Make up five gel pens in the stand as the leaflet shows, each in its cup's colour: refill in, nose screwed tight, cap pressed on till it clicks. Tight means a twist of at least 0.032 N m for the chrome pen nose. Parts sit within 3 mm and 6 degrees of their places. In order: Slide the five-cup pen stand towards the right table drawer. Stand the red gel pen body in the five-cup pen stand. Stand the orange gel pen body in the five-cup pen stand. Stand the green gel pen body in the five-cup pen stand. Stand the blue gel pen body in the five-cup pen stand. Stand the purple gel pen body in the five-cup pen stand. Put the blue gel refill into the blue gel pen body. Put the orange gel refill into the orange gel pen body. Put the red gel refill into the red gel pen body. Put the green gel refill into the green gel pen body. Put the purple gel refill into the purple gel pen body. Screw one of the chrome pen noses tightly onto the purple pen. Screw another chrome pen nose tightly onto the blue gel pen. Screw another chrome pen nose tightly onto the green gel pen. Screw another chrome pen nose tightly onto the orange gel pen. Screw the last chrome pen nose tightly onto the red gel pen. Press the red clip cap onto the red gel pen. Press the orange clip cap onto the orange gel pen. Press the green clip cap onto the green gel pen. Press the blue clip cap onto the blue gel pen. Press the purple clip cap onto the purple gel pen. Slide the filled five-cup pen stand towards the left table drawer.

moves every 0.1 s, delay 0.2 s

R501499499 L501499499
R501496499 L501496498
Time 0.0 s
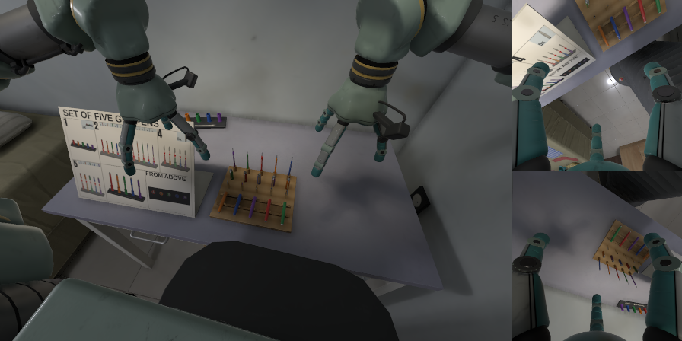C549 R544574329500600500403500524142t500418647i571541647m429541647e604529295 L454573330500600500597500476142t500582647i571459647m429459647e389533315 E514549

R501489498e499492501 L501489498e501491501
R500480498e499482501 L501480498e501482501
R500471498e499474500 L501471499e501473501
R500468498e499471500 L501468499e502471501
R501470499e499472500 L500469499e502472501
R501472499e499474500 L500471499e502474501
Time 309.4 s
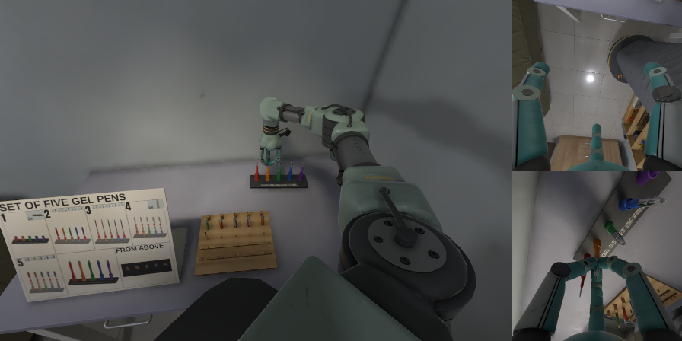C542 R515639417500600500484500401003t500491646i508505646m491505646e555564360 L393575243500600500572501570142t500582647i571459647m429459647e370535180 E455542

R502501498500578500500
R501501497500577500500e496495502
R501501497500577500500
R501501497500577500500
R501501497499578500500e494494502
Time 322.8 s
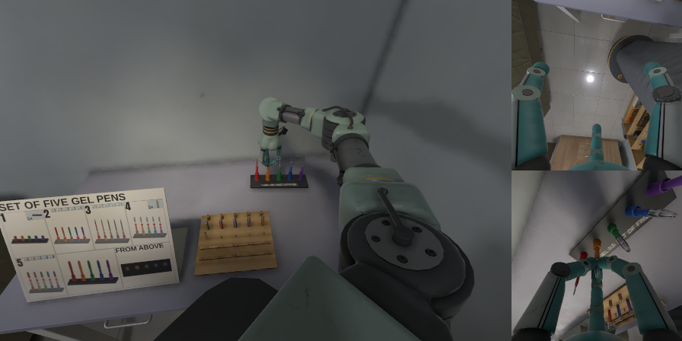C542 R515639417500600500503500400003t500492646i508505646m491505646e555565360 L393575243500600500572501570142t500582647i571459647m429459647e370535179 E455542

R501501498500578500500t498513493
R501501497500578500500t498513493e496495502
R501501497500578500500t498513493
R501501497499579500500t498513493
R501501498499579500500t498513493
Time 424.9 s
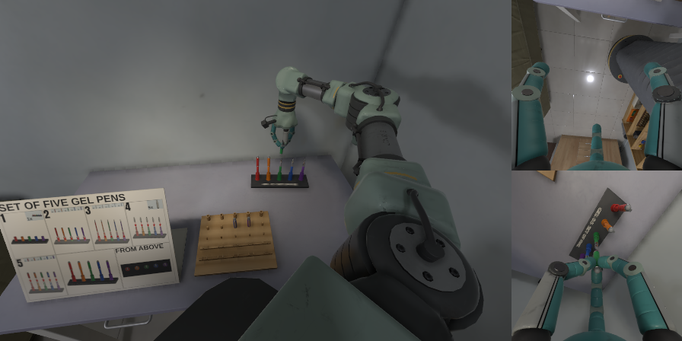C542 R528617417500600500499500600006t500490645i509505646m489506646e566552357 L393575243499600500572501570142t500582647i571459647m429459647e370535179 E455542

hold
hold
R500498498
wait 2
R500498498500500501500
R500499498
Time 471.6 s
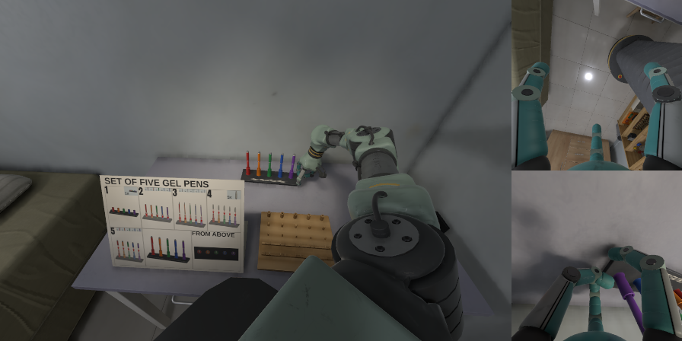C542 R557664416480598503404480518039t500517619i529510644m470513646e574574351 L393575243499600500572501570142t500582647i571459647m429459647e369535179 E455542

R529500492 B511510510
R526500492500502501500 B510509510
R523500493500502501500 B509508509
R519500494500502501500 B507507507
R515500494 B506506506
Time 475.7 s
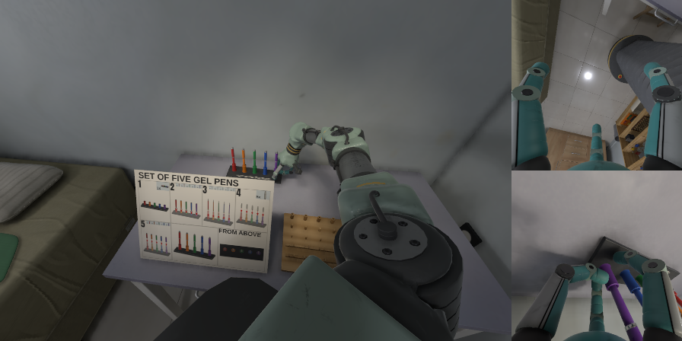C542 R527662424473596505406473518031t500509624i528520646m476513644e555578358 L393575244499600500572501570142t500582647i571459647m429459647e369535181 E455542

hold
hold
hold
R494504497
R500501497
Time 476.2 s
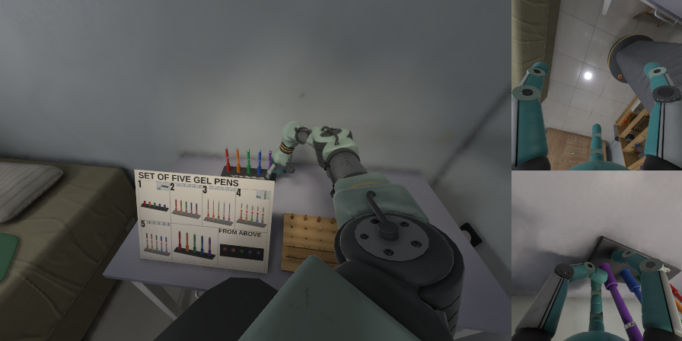C542 R522662425473596505406473519029t500507625i527518646m476513645e552578359 L393575244499600500572501570142t500582647i571459647m429459647e369535181 E455542

R507497496
R513495496
R520495495
R525495495
R527496494i500498500
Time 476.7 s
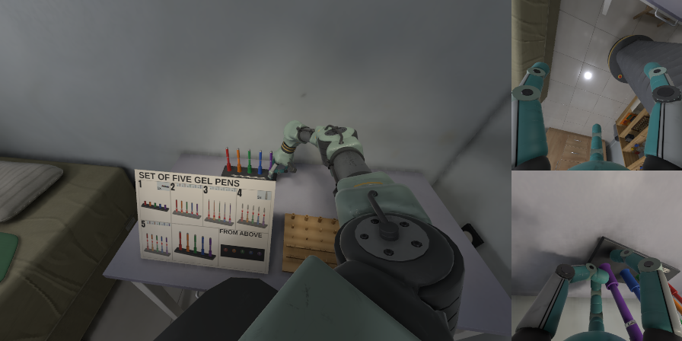C542 R525661423473596504405473518032t500512622i528513647m474513646e557576357 L393575243500600500572501570142t500582647i571459647m429459647e370534179 E455542

R525497495
R517497496
hold
R503498498
hold
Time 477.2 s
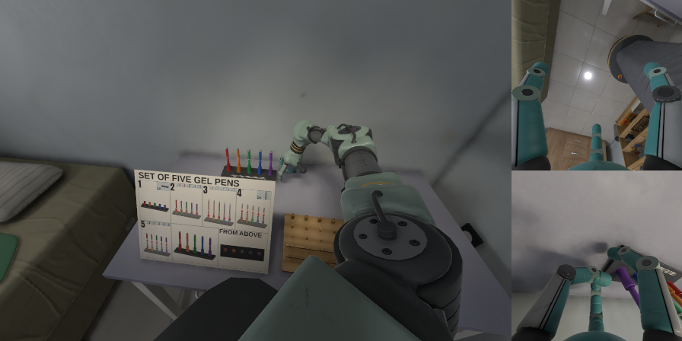C542 R535660422474597504405474517032t500513622i529510647m474513646e563575356 L393575243499600500572501570142t500582647i571459647m429459647e370534179 E455542

hold
R498498499
R498498499501500501500
R503498498
R510498497
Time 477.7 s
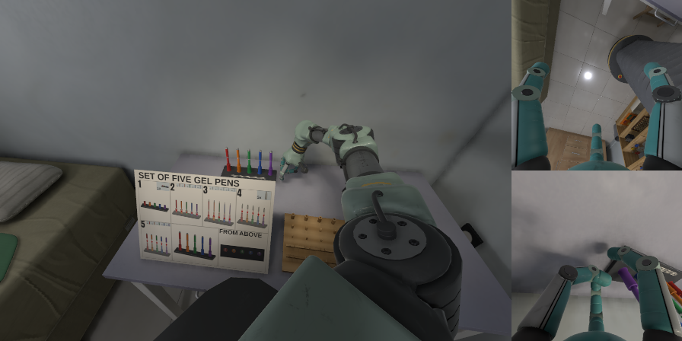C542 R535660422474596505405474517032t500513621i529510647m474513646e563575356 L393575243499600500572501570142t500582647i571459647m429459647e370534179 E455542

R511497497500500500500
hold
hold
hold
hold
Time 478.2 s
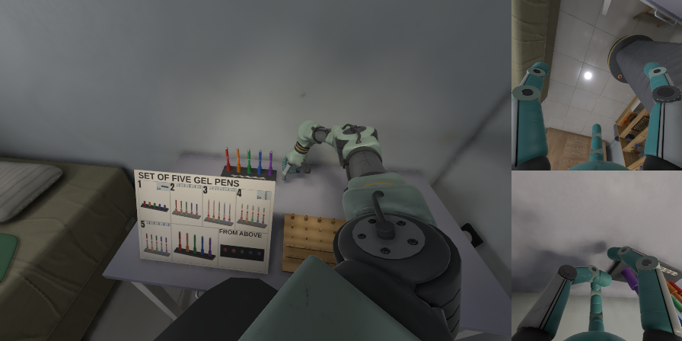C542 R538660422474596505405473517032t500513621i529510647m474513646e565575355 L393575243499600500572501570142t500582647i571459647m429459647e370534179 E455542

R497502498
R494505498
R491508497
R490508498
R489507498
R488504499
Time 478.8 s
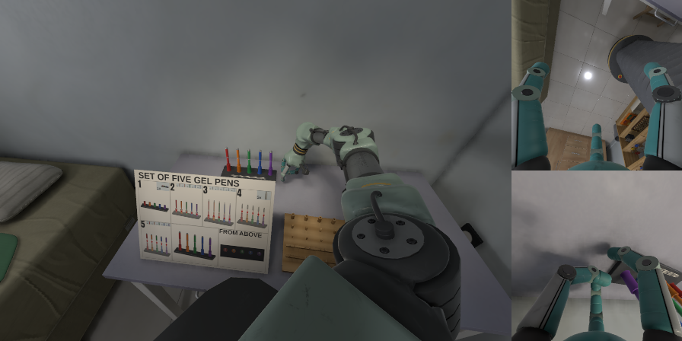C542 R535663421474596505405473517032t500513622i529510647m474513646e563577355 L393575243499600500572501570142t500582647i571459647m429459647e370534179 E455542

R488501500
R486500500
R485500500
R485500501
R485500501
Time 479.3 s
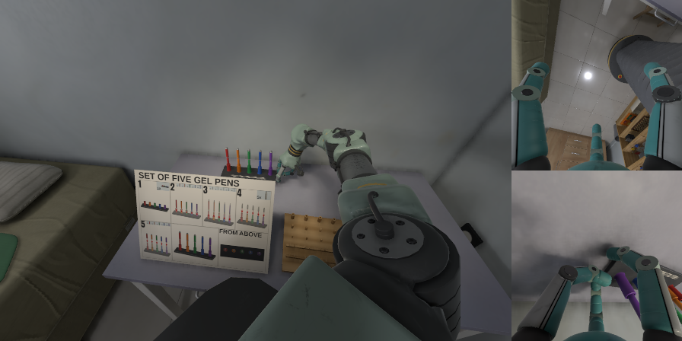C542 R530664422474596505405473517031t500513621i528509646m474512645e559578356 L393575243499600500572501570142t500582647i571459647m429459647e370534179 E455542

R482500501i500503501m499504501
R480500501
R477501501m498507502
R475501502i500506502m499508502
R472501502m499508502
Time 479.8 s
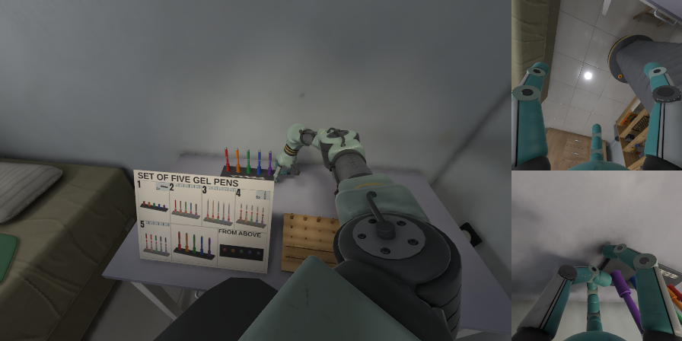C542 R527664423475597505405474517028t500513621i528500645m476504643e555579357 L393575243499600500572501570142t500582647i571459647m429459647e369534180 E455542

R472501501
R473501500
R480501499
hold
hold
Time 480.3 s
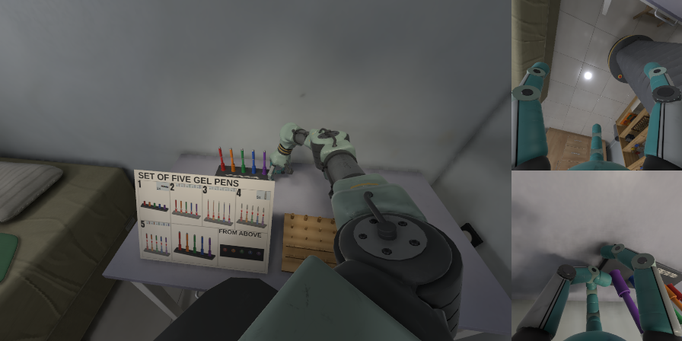C542 R521664424474597505405474517027t500513621i527500645m476503643e550580358 L393575243500600500572501570142t500582647i571459647m429459647e370535180 E455542

R492501498
hold
hold
hold
R500500496
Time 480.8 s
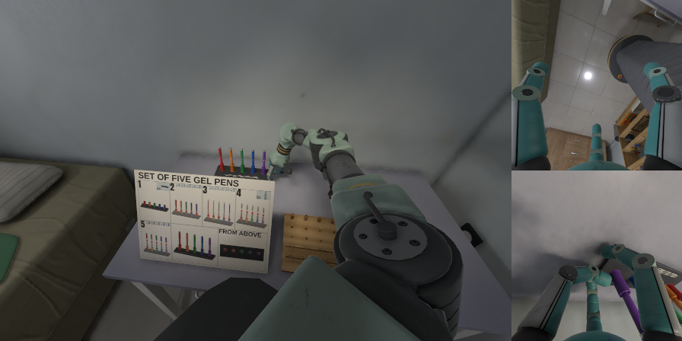C542 R520664425474597505405474517027t500513621i527500645m476504643e550580358 L393575243499600500572501570142t500582647i571459647m429459647e370534180 E455542

R509498495
R522494492
R533487490
R538474487
R535463484e548470492
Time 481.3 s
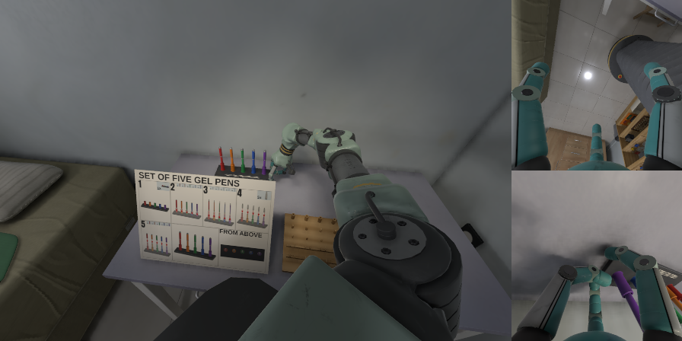C542 R526663422474596505405474517030t500513621i528507647m475511645e558578356 L393575243500600500572501570142t500582647i571459647m429459647e371534179 E455542

R526463485e540471490
R516475489e522482495
hold
hold
hold
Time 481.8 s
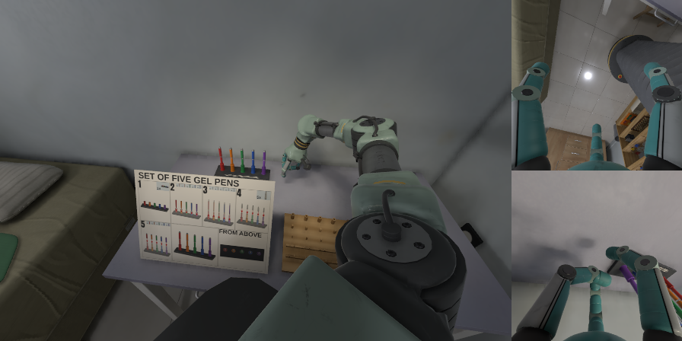C542 R536652418474596505405473517031t500513621i528508647m475512645e573568353 L393575243499600500572501570142t500582647i571459647m429459647e370534179 E455542

hold
hold
R498502500
R497503500
R504491496
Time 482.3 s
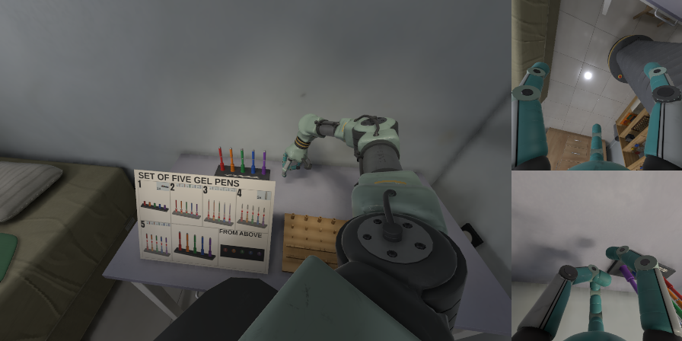C542 R536652418474596505405473517031t500513621i528508647m475512645e573568353 L393575243499600500572501570142t500582647i571459647m429459647e370534179 E455542

R514473490
R524458485
R527452483
R527453483
R524456484
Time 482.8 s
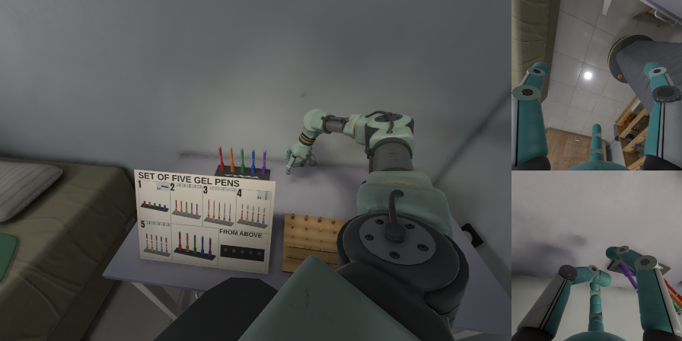C542 R542642415474596505405473517031t500513621i528508647m475512645e582563349 L393575243499600500572501570142t500582647i571459647m429459647e370534179 E455542

R520463486
R515471489
R510482493
hold
hold
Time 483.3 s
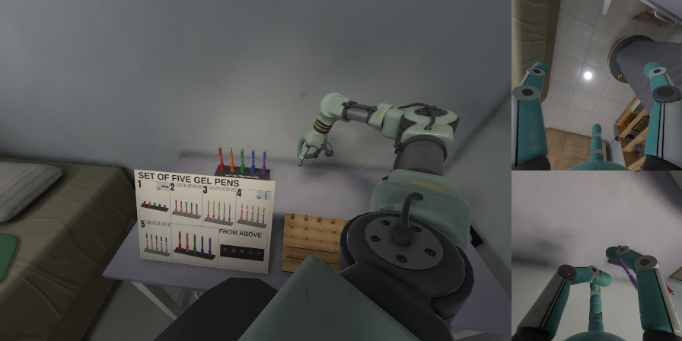C542 R550628410474596505405473517031t500513621i528508647m475512645e592557343 L393575243499600500572501570142t500582647i571459647m429459647e370534179 E455542

hold
hold
hold
R500498498t500481518i494505500m503501502
Rt500456525i501509500m496506502
Rt500448521i510512499m488509501
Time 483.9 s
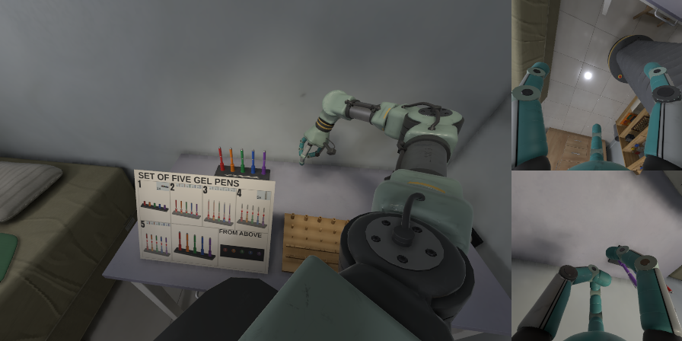C542 R550628410474596505405473517031t500513622i528508647m475512645e592557343 L393575243499600500572501570142t500582647i571459647m429459647e370534179 E455542

Rt500454510i518513500m481512500
Rt500465502i523514500m477513500
Rt500476500i524515500m476514500
Rt500474498i521512499m475514499
Rt500477500i519511500m482511500
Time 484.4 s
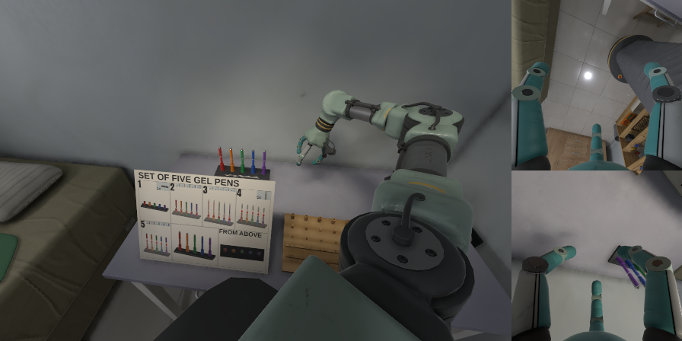C542 R550628410474596505405473517089t500447648i545526648m455526647e592557343 L393575243499600500572501570142t500582647i571459647m429459647e370534179 E455542

Rt500482499m490506500
Ri508505500m492505499
Rt500498499i505503499
Rt500498499
hold
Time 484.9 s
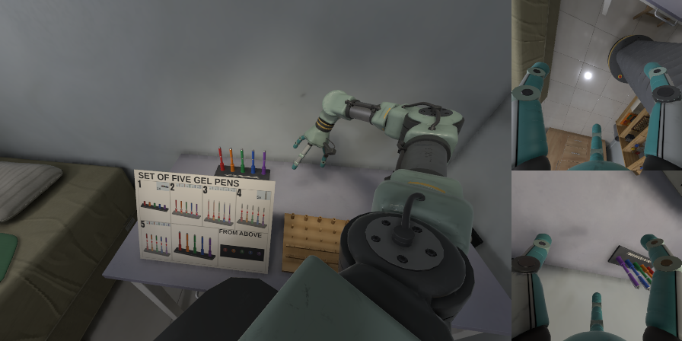C542 R550628410474596505405473517142t500420647i569540647m431540647e592557343 L393575243499600500572501570142t500582647i571459647m429459647e370534179 E455542

hold
hold
hold
hold
hold
